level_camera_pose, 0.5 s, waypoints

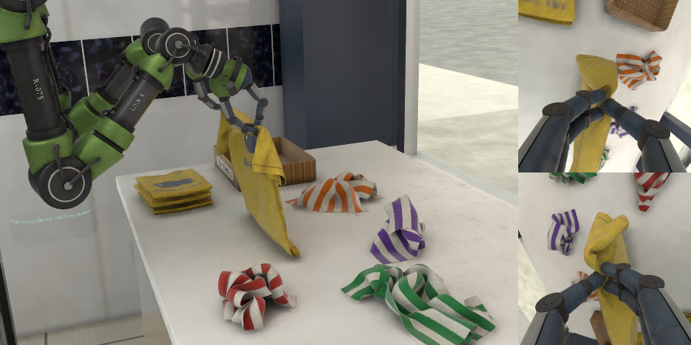R -30 333 1375, 37 92 11, -91 39 -14, 0, tips 0 -8 145, 12 4 147, -12 4 146. L -110 335 1633, 37 92 11, 83 -38 40, 0, tips 0 6 145, 12 -6 147, -12 -6 146. Base. Camera 644, -2 30 95, 100 5 0
R492583594537592511409539486000t500500500i500500500m500500500 L473584658537592511583462540000t500500500i500500500m500500500 B500500500

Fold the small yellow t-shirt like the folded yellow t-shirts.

R507566596547587514414549488000t500524486i500480489m500482491 L487566661547587514578451539000t500475485i500522489m500518491
